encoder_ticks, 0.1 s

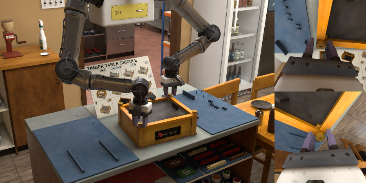R joints 27 27 -64 94 36 -83 112, 403 -128 132, 0 -1 -100, 83 56 0, 36. L joints 21 48 -88 122 23 -75 -108, 191 192 133, 0 1 -100, -18 -98 0, 36. Torso joints 653. Base. Camera 1552 -826 846, -79 47 -38, 51 86 0
2354,2361,1321,3113,2458,1101,3319,36,2290,2599,1042,3433,2315,1191,818,36,653,0,0,2048

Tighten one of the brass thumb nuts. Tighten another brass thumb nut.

2412,2382,1235,3113,2507,1141,3044,36,2220,2594,1127,3434,2306,1170,1064,36,652,0,0,2048
